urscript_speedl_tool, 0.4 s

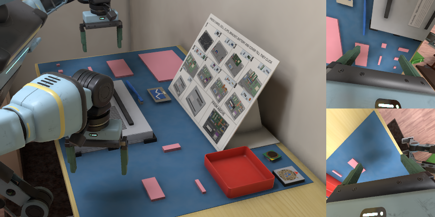R -145 639 831, 0 100 0, -100 0 6, 108. L -206 583 1440, -1 100 0, -94 -1 -33, 110. Base. Camera 734, 0 50 87, 100 -1 0

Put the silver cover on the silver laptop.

halt
